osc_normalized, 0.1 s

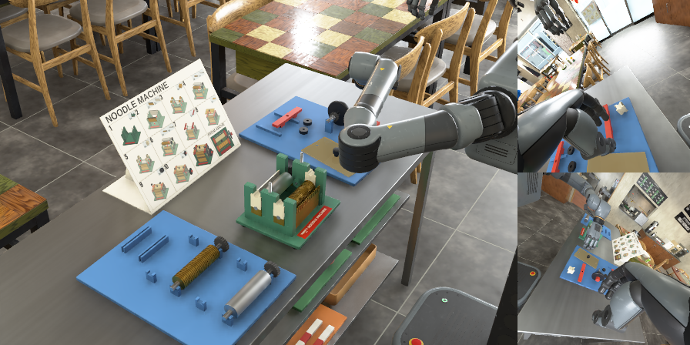R 468 -358 344, 0 -1 -100, 33 94 -1, 31, tips 17 23 123, 26 70 125, 6 70 125, -15 70 121. L 438 23 171, -2 0 -100, -22 98 1, 33, tips 17 -22 124, 26 -72 125, 6 -72 124, -15 -72 121. Base. Camera -263 1582 1172, 47 -66 -59, -81 -58 0

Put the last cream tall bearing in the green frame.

[0.000, 0.000, 0.000, 0.000, 0.000, 0.000, 0.36, 0.000, 0.000, 0.000, 0.000, 0.000, 0.000, 0.000, 0.000, 0.000, 0.000, 0.000, 0.000, -0.014, -0.129, -0.063, 0.007, -0.005, -0.013, 0.32, 0.000, 0.000, 0.000, 0.000, 0.000, 0.000, 0.000, 0.000, 0.000, 0.000, 0.000, 0.000, 0.000, 0.000, 0.000]
